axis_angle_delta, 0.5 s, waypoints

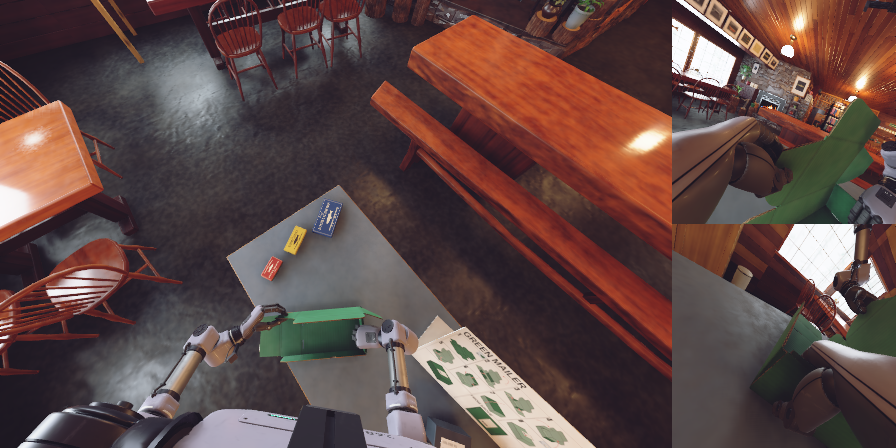R 136 -110 817, 4 9 -100, -22 97 8, 3, tips 14 36 123, 21 54 125, 5 54 125, -11 55 121, -30 57 109. L 170 189 972, 10 -90 -42, -97 1 -25, 0, tips 16 -48 122, 22 -63 124, 5 -61 125, -12 -58 121, -31 -60 109. Base. Head 8 68. Camera 216 8 1829, 36 5 -93, 14 -99 0

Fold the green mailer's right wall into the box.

right position: 0.0 0.0 -1.0; rotation: -0.04 -0.27 -0.96 0.2; gripper: 0.0; thumb: 0.6 3.5 -1.9; index: -0.2 -1.9 -1.0; middle: 0.0 -1.2 -0.6; ring: 0.0 -0.5 -0.2; little: -0.2 -0.1 0.0
left position: 0.1 0.1 0.0; rotation: -0.12 0.69 -0.71 0.1; gripper: 1.0; thumb: 0.0 0.9 0.0; index: 0.1 -0.7 0.0; middle: 0.0 -0.7 0.0; ring: -0.1 -0.7 0.0; little: -0.1 -0.7 0.0
base: 0.0 0.0 0.0
head: -0.1 0.0
